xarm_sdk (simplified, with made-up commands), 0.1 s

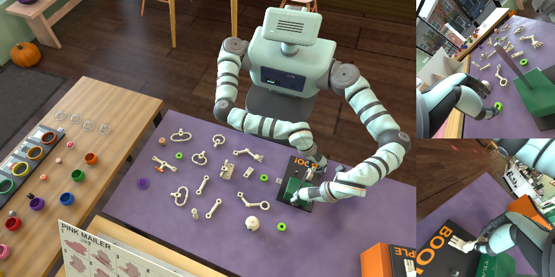R 441 230 98, -3 -3 -100, 17 98 -4, 14, tips 13 24 105, 17 51 105, 3 51 105. L 617 220 151, 0 0 -100, -34 94 0, 29, tips 13 -19 105, 18 -60 105, 3 -60 106. Base. Camera 1064 135 1098, -49 -28 -82, -41 91 -7
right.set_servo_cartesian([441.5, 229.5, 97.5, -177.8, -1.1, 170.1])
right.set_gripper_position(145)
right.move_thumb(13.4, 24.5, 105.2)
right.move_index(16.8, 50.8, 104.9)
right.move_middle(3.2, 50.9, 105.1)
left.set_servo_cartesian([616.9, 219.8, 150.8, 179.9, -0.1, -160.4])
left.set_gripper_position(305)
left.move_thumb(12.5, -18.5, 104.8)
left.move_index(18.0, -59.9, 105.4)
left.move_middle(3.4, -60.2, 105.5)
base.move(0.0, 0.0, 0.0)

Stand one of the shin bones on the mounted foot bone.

right.set_servo_cartesian([442.2, 229.5, 94.7, -177.8, -1.1, 170.1])
right.set_gripper_position(0)
right.move_thumb(12.1, 36.1, 102.1)
right.move_index(16.8, 46.5, 103.6)
right.move_middle(3.8, 43.4, 101.6)
left.set_servo_cartesian([617.0, 219.9, 150.6, 179.9, -0.2, -160.4])
left.set_gripper_position(300)
left.move_index(18.2, -60.3, 105.4)
left.move_middle(3.3, -60.0, 105.5)
